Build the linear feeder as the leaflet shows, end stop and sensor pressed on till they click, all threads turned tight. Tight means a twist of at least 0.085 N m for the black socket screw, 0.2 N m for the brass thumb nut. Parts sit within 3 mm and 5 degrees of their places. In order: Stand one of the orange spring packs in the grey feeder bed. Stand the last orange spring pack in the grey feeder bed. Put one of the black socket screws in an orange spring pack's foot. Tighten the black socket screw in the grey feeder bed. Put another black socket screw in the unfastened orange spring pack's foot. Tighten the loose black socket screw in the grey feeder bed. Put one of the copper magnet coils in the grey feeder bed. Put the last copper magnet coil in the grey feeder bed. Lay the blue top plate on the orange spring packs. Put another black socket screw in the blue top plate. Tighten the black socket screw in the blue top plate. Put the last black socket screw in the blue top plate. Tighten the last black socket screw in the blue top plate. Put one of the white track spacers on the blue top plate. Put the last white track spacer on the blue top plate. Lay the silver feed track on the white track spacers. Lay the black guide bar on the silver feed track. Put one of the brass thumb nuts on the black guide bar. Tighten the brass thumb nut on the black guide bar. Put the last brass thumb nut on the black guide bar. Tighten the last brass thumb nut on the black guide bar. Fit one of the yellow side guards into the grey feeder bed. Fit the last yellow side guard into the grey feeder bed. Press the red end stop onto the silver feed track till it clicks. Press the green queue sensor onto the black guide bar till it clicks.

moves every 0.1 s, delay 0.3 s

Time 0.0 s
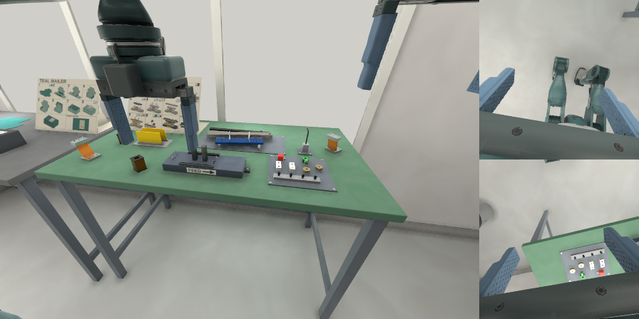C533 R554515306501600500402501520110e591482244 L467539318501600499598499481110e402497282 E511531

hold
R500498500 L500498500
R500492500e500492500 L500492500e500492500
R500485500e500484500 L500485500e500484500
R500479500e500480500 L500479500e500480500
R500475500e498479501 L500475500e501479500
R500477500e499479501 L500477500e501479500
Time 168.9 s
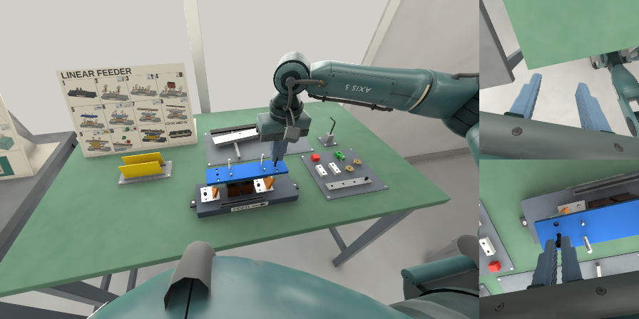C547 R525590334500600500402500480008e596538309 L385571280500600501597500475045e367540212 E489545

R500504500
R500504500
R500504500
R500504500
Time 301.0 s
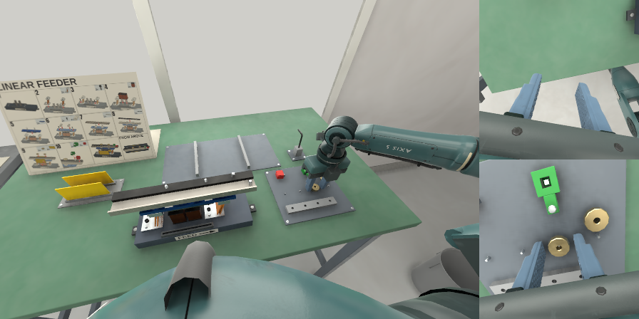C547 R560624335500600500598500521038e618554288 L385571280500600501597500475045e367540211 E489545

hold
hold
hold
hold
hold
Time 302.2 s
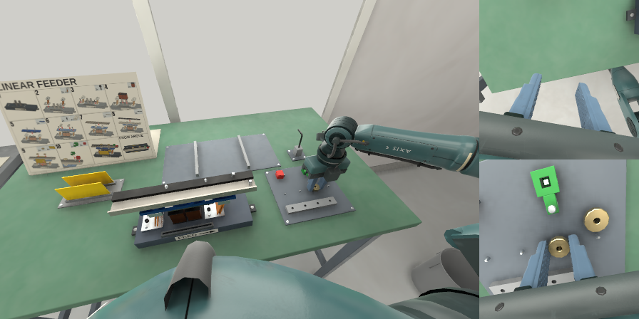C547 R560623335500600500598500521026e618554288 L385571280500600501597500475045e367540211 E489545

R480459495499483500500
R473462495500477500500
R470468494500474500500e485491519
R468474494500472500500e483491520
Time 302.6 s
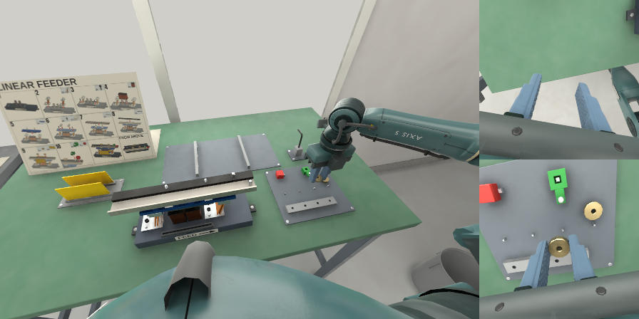C547 R557609334500600500596500529026e618550289 L385571280500600501597500475045e367540211 E489545

R466478493499471500500e479493522
R465481492499470500500
R466483493500470500500
R465485493500470501500
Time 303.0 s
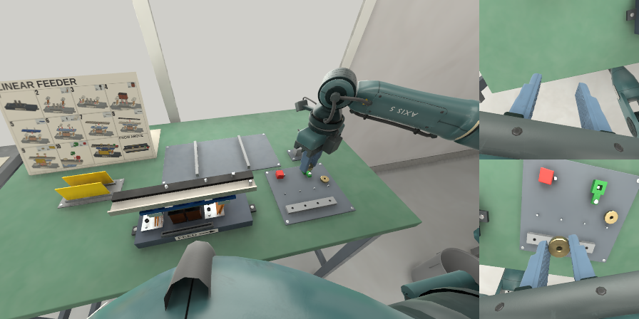C547 R545595332500600500578500563026e612547297 L385571280500600501597500475045e367540211 E489545

R465488493500470501500
R465489492500469500500
R465490492500469500500
R464492493499469501500
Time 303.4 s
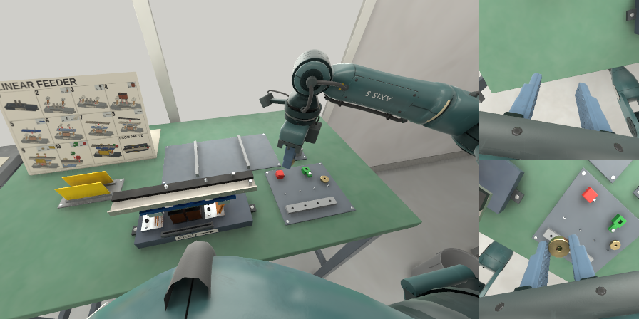C547 R529587328500600500541500591026e601544306 L385571280500600501597500475045e367540211 E489545

R465493493499469501500
R465493492500469501500e468487511
R464494492500469500500e470480509
R464496493500468500500
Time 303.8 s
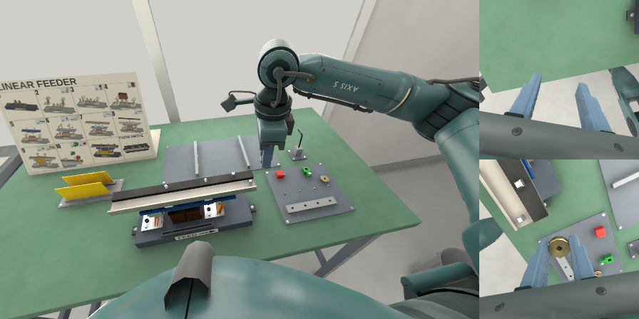C547 R514583325500600500494500600026e587543314 L385571280500600501597500475045e367540211 E489545

R464497493500469501500
R465496492500469501500
R465498492500468500500
R464499493500468500500
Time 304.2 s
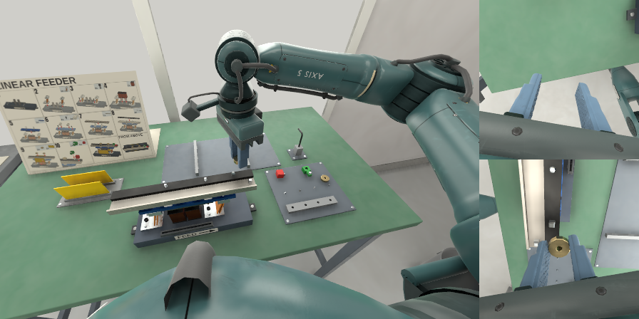C547 R498579321501600500448501585026e572536319 L385570280500600501597500475045e367539212 E489545

R464500493500469501500
R464501492500469501500
R465502492500469501500
R467504493500471500500
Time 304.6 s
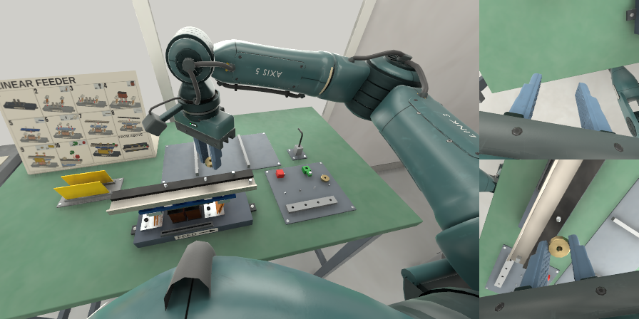C547 R482578318501600500414501551026e556536320 L385570280500600501597500475045e367539212 E489545

R470505494500473500500
R476506494500478501500
R482506495500483501500
R488506498500490500500
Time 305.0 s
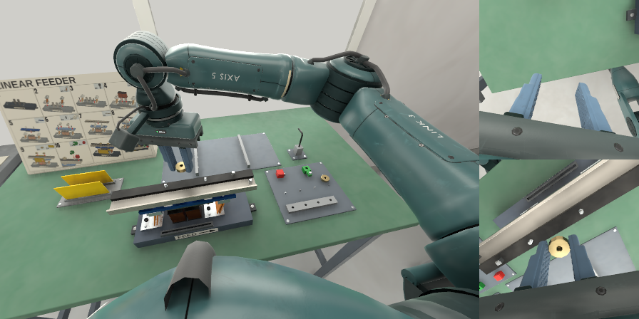C547 R467579314500600500400500507026e541536319 L385570280500600501597500475045e367539212 E489545

R493506499500495500500
hold
R500501500
hold
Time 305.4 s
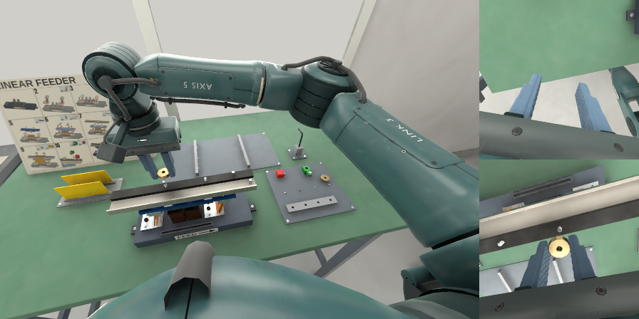C547 R458582312500600500402500481026e533537317 L385570280500600501597500475045e367539212 E489545

hold
R500500499
R501501497500499500500
R501502496
R501503496
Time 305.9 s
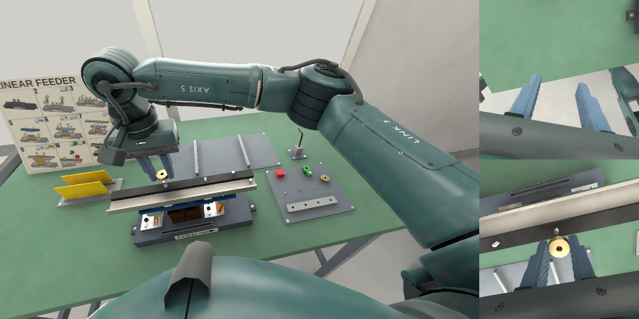C547 R457583312500600500402500479026e532538317 L385570280500600501597500475045e367539212 E489545

R501503496
R501502495
R501502496
R501503498
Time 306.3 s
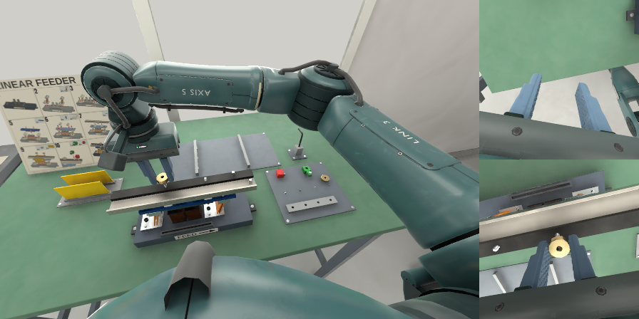C547 R458584310500600500402500478026e532538317 L385570280500600501597500475045e367539212 E489545

R501504500
R500505500
R500504500
hold
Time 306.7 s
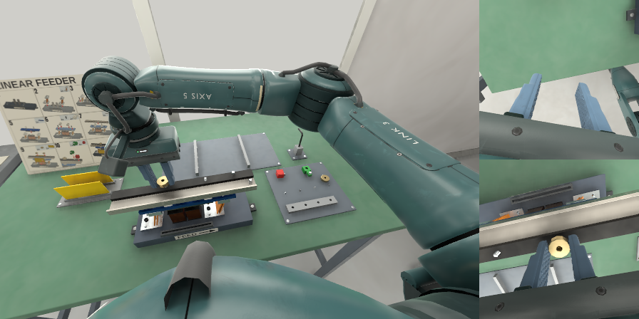C547 R458585309500600500402500479026e533539317 L385570280500600501597500475045e367539212 E489545

hold
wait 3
R499501500501523500500
R499501500501546500500
R499501500501554500500
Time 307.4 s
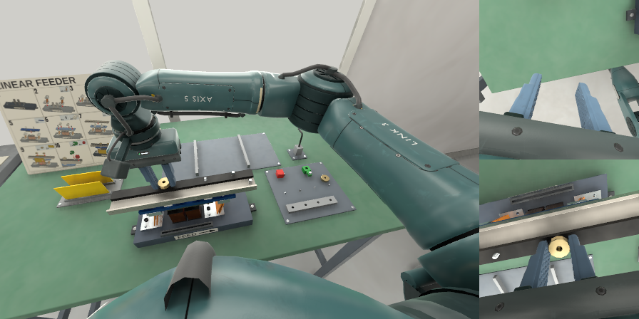C547 R458586309500600500402500479026e533539317 L385570280500600501597500475045e367539212 E489545

R499501500500554500500
R500501500500554500500
R500501500501554500500
R500501500501554500500
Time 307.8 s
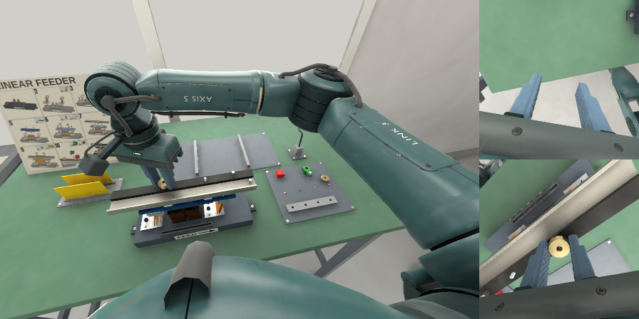C547 R458586309500600500405500532026e533539317 L385570280500600501597500475045e367539212 E489545

R500501500501554500500
R500501500501554500500
R500501500501554500500
R500501500501554500500e499503500
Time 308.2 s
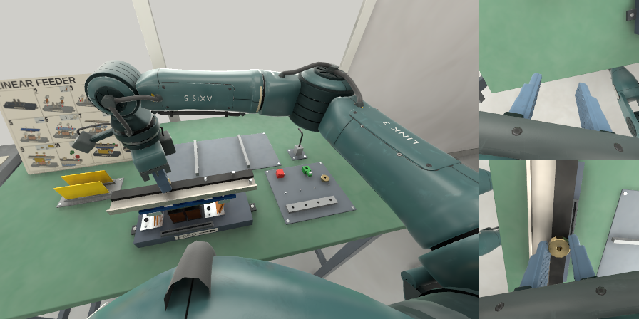C547 R458586309500600500459500591026e533538317 L385570280500600501597500475045e367539212 E489545

R500501500501554500500
R500501500501554500500
R500501499501554499500
R500501499501553499500
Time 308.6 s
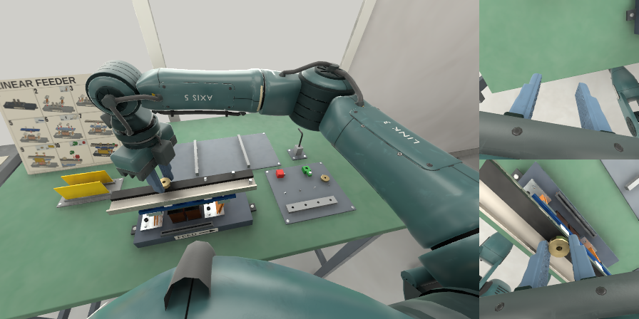C547 R458586309500600500539501592026e533539317 L385570280500600501597500475045e367539212 E489545

R500501499500553499500
R500501499500554499500
R499501499500554499500
R499501499500554499500
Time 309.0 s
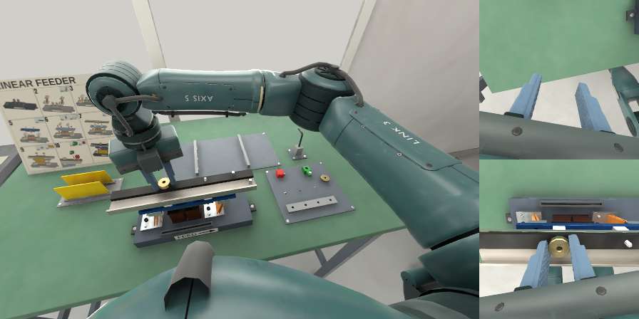C547 R458586309499600500594500534026e533538317 L385570280500600501597500475045e367539212 E489545

R499501499500553499500
R499500499500554500500
R499500499500550500500
R499500499500531500500
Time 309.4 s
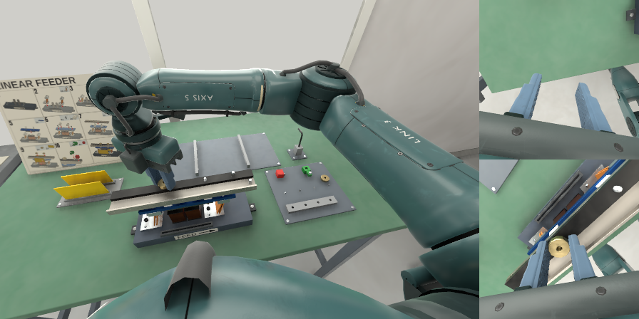C547 R458586309500600500589500454026e533538317 L385570280500600501597500475045e366539212 E489545

R499500500500511500510
R499500500500502500509
hold
hold
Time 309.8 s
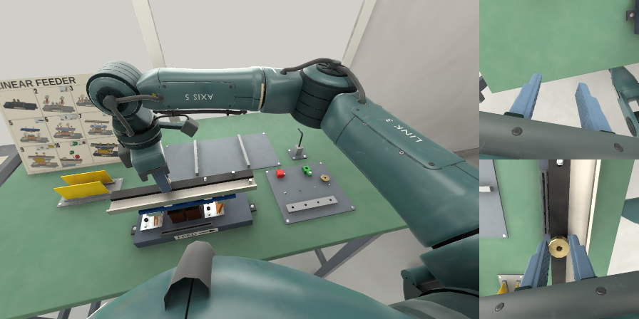C547 R458586309500600500541500409026e533537317 L385570280500600501597500475045e367539212 E489545

R500500500500496500500
R500500500500477500500
R500500500500457500500
R500500500500449500500
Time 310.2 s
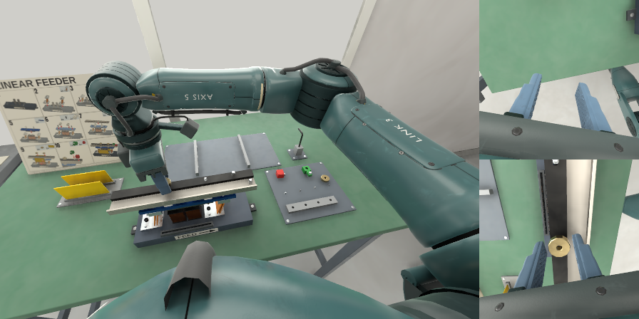C547 R458586309500600500539500408035e533537317 L385570280500600501597500475045e367539212 E489545

R500500500500447500500
R500500500500447500500
R500500500500447500500
R500500500499447500500
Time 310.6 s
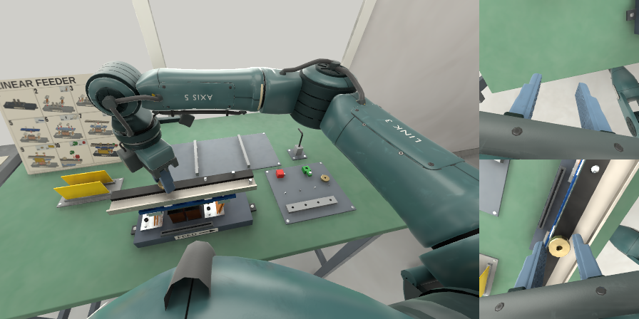C547 R458586309500600500581500441035e533537317 L385570280500600501597500475045e367539212 E489545

R500500500499447500500
R500500500500448500500
R500500500500447500500
R500500500500447500500
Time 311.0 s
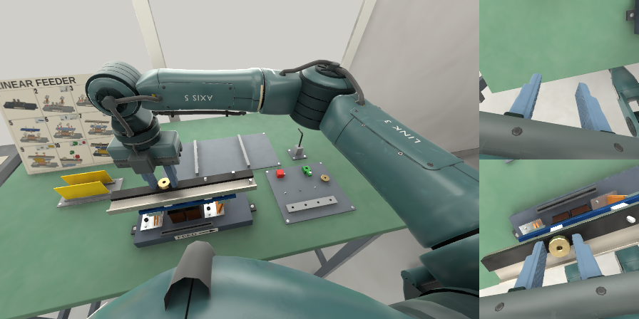C547 R458586309500600500598500518035e533538317 L385570280500600501597500475045e367539212 E489545

R500501500500447500500
R500501500499447500500
R500500500499447500500
R500500500500448500500
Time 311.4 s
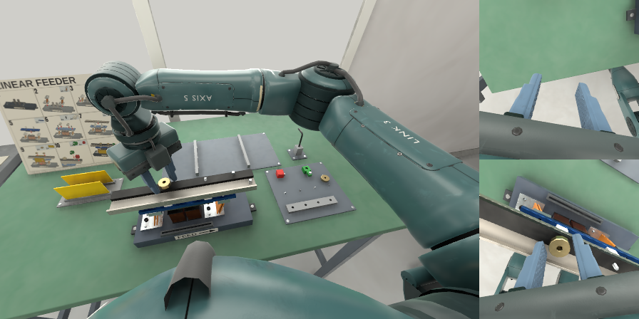C547 R458586309500600500555500584035e533538317 L385570280500600501597500475045e367539212 E489545

R500500500500447500500
R500500500499447500500
R500500500499447500500
R500500500500447500500
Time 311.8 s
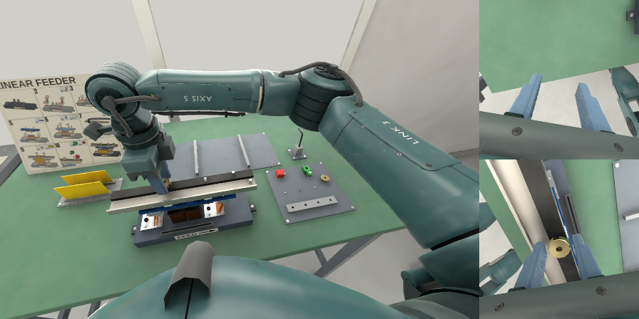C547 R458586309500600500478500598035e533538317 L385570280500600501597500475045e367539212 E489545

R500500500500447500500
R500500500499447500500
R500500500499447500500
R500500500499447500500
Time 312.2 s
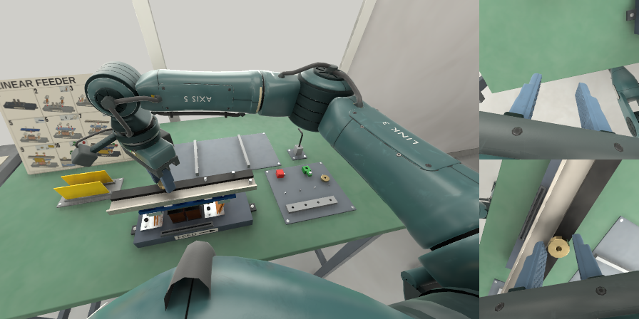C547 R458586309500600500414500551035e533539317 L385570280500600501597500475045e367539212 E489545

R500500500500447500500
R500500500500447500500
R500500500499447500500
R500500500499447500500
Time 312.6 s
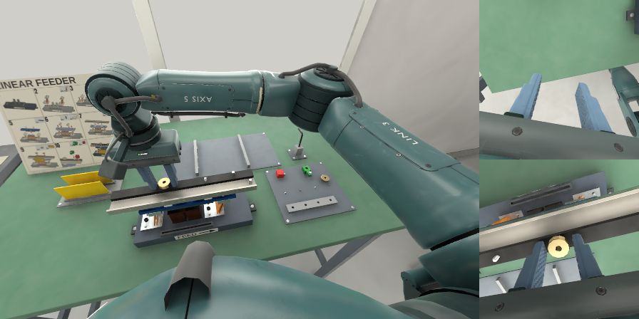C547 R458586309500600500404500473035e533539317 L385570280500600501597500475045e367539212 E489545

R500500500500450500500
R500499500500462500500
R499499501500476500500
R499499501500488500500
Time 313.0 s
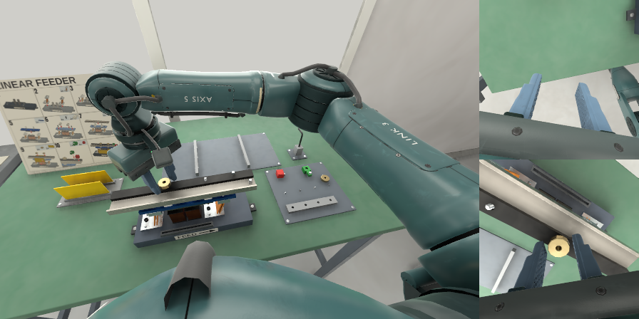C547 R458586309500600500453500412035e533539317 L385570280500600501597500475045e367539212 E489545

hold
hold
R500500500500501500479
hold
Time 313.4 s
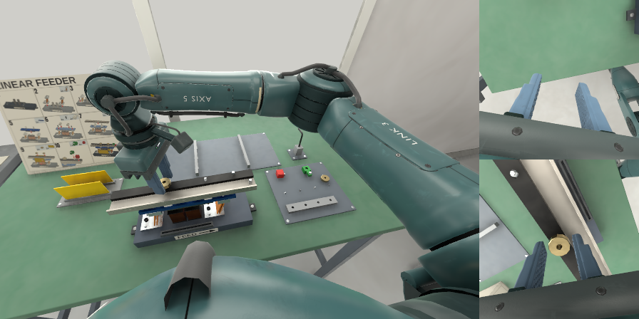C547 R458586310500600500492500400035e533539317 L385570280500600501597500475045e367539212 E489545

R500500500500500500500
hold
hold
hold
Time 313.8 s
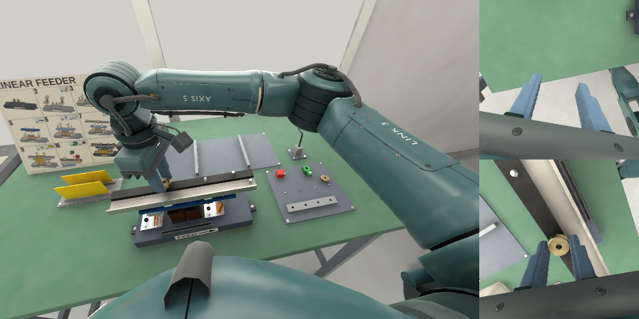C547 R458586309500600500492500400026e533539317 L385570280500600501597500475045e367539212 E489545

R500500501500523500500
R500500501501546500500
R500500501501553500500
R500500500501554500500
R500500500501555500500e499504500
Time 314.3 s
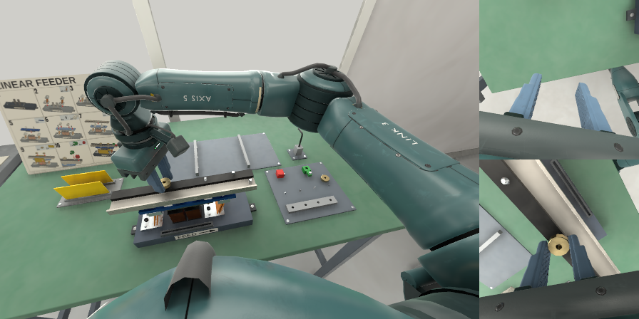C547 R458586309500600500469500405026e533539317 L385570280500600501597500475045e367539212 E489545

R500500500501554500500
R500500500501554500500
R499500500501554499500
R499500499500555499500
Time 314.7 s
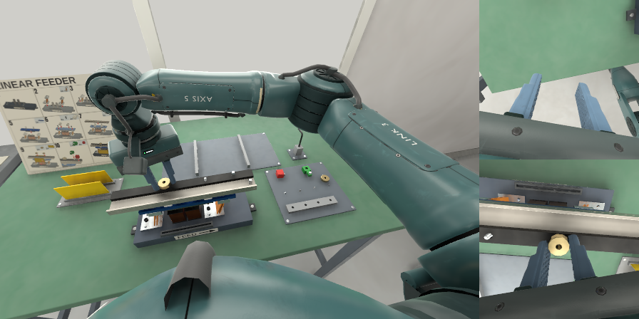C547 R458586310500600500409500459026e533539317 L385570280500600501597500475045e367539212 E489545

R499500499500555500500
R498500499501554500500
R498500500501554500500
R498500500500554500500
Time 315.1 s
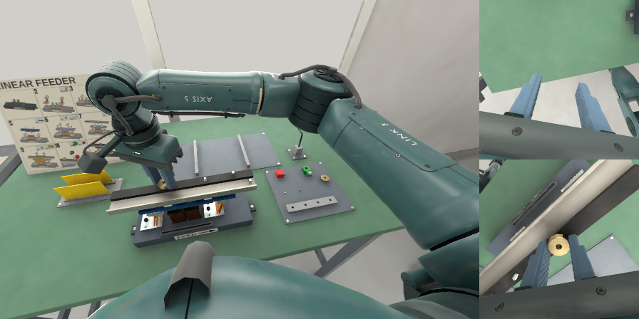C547 R458586310500600500408500539026e533539317 L385570280500600501597500475045e366539212 E489545

R498500500500555501500
R497500500501555501500
R497500501501554500500
R497500501501554500500
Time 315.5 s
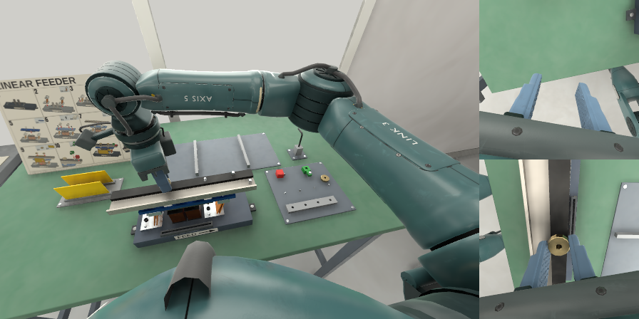C547 R458586310501600500466500594026e533539317 L385570280500600501597500475045e366539212 E489545

R497500501502555501500
R497500502502555501500
R497500502502555500500
R498500502502555500500
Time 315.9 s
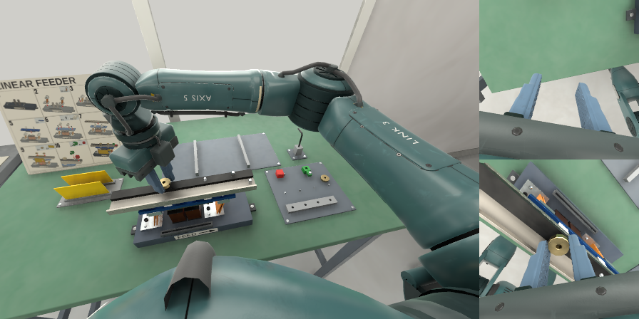C547 R458586309501600499546500589026e533538317 L385570280500600501597500475045e366539212 E489545

R498500502502554500500
R498500502501554500500e500502500
R498499502501554500500
R499499502501555500500
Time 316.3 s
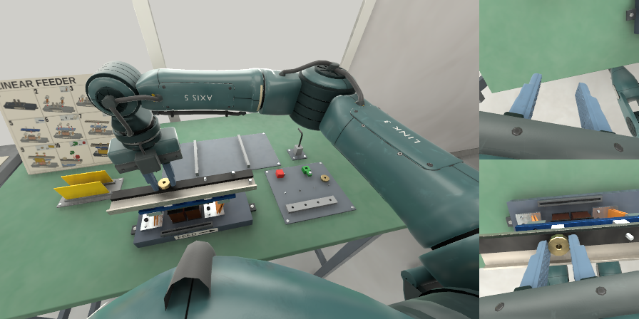C547 R458586309500600499597500525026e533538317 L385570280500600501597500475045e366539212 E489545

R499499502501555499500
R499499502501555499500
R499499502501551500500
R500499502501532500500
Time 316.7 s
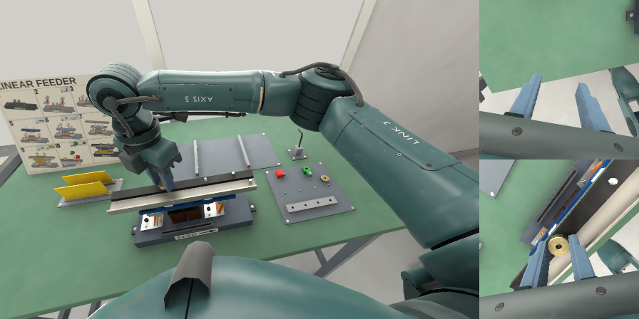C547 R458587309500600499584500446026e533538317 L385571280500600501597500475045e367539212 E489545

R500499502501511500510
R500499502501501500509
hold
R500500500500500500500
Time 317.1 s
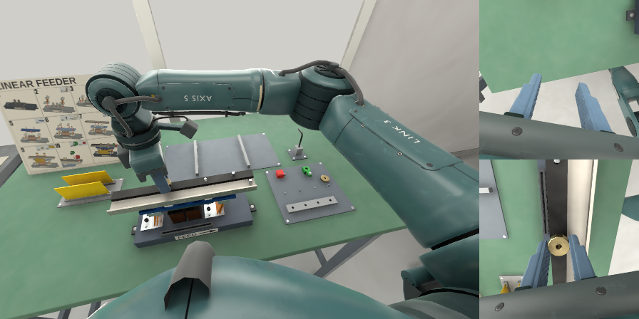C547 R458587309500600500540500408026e533538317 L385571280500600501597500475045e367540212 E489545

R500500499500496500500
R500500500500477500500
R500500500500458500500
R500500500500449500500
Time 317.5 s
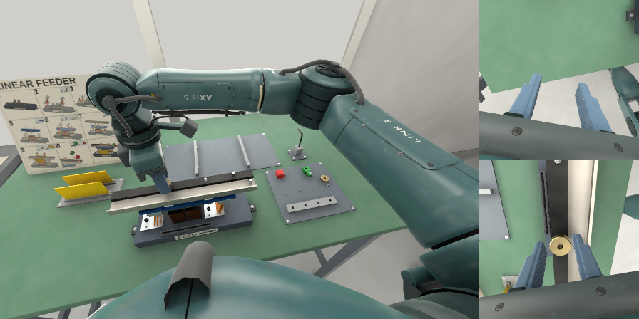C547 R458586310500600500540500408035e533538317 L385571280500600501597500475045e367540212 E489545

R500500500500447500500
R500500500499447500500
R500500500499447500500
R500501500500447500500
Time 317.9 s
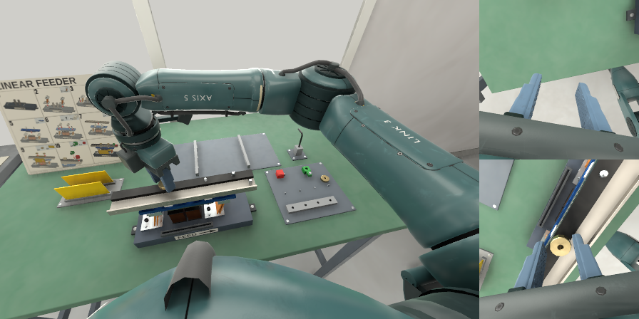C547 R458586310500600500587501450035e533538317 L385571280500600501597500475045e367540212 E489545

R500501500500447500500
R500500500500447500500
R500500500500447500500
R500500500500447500500
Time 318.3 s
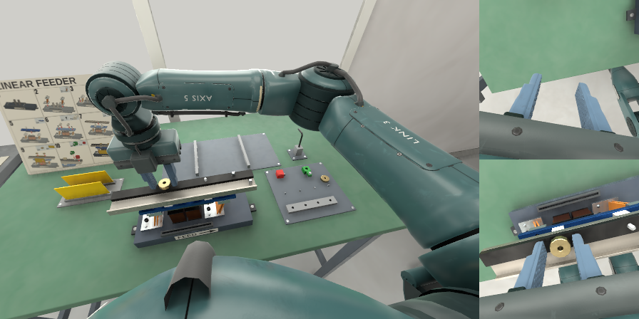C547 R458586310500600500596500528035e533538317 L385571280500600501597500475045e367540212 E489545

R500500499499447500500
R500500500499447500500
R500500500500447500500
R500500500500447500500
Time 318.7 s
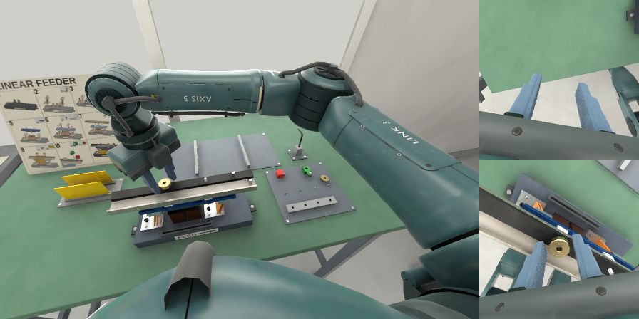C547 R458586310500600500546500589035e533538317 L385571280500600501597500475045e367540212 E489545

R500500500499447500500
R500500500499447500500
R500500500500447500500
R500500500500447500500
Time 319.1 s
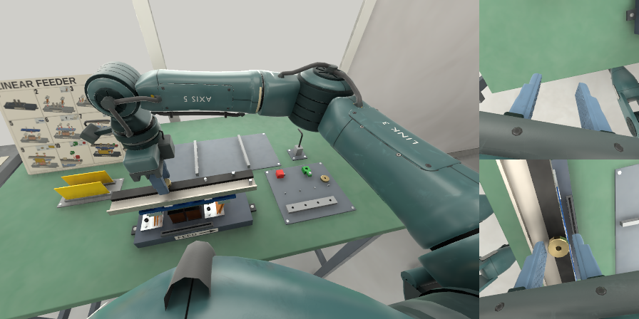C547 R458586310500600500468500595035e533539317 L385571280500600501597500475045e367540212 E489545

R500500500499447500500
R500500500499447500500
R500500500500447500500
R500500500500448500500
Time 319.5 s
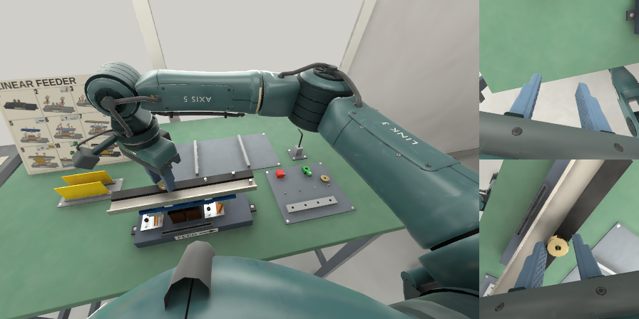C547 R458586310500600500409500542035e533539317 L385571280500600501597500475045e367540212 E489545

R500500500499448500500
R500500500499447500500
R500500500500447500500
R500500500500446500500
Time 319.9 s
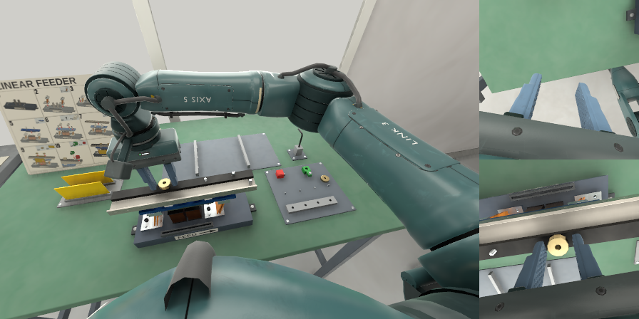C547 R458586310500600500407500464035e533539317 L385571280500600501597500475045e367540212 E489545

R500500500499449500500
R500500500499462500500
R500501500500476500500
R500501500500489500500
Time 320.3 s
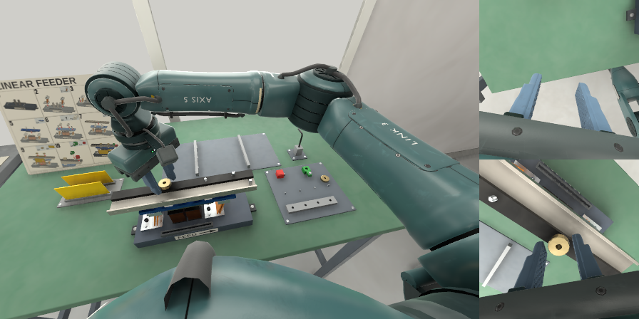C547 R458586310500600500462500408035e533539317 L385571280500600501597500475045e367540212 E489545

R500500500500497500500
hold
R500500500500500500479
R500500500
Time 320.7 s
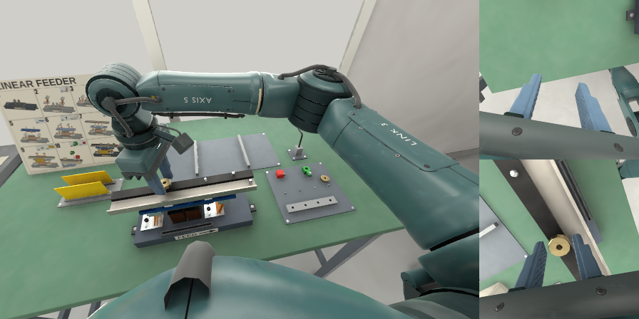C547 R458587309500600500492500400035e533539317 L385571280500600501597500475045e367540212 E489545

hold
hold
hold
hold
R500500501501523500500
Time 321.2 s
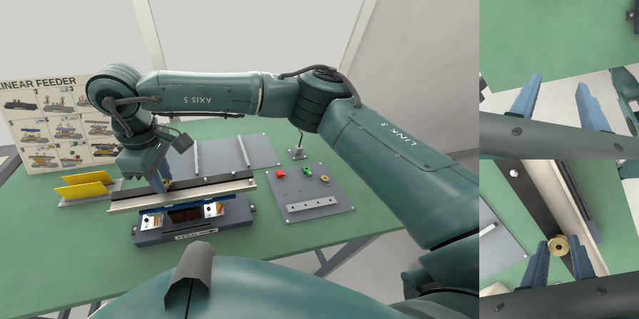C547 R458587309500600500492500400026e533539317 L385571280500600501597500475045e367540212 E489545

R500500501501546500500
R500500501501554500500e500501500
R500500500501554500500
R500500500501554499500
R500500500501554499500
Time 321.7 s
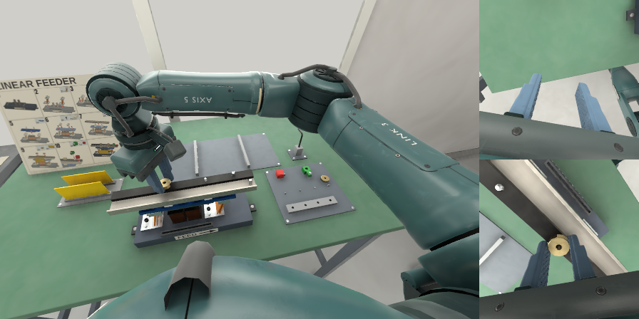C547 R458587309500600499459499409026e533539317 L385571280500600501597500475045e367540212 E489545

R499500500501554499500
R499500500501554499500
R499500500501555500500e500502500
R499500500501555500500
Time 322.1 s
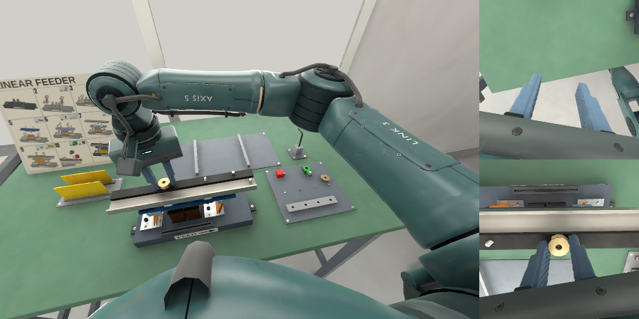C547 R458586310500600500405500468026e533539317 L385570280500600501597500475045e366539212 E489545

R498500500500554500500
R498499500500554500500
R498499500501554500500
R498499500501555500500
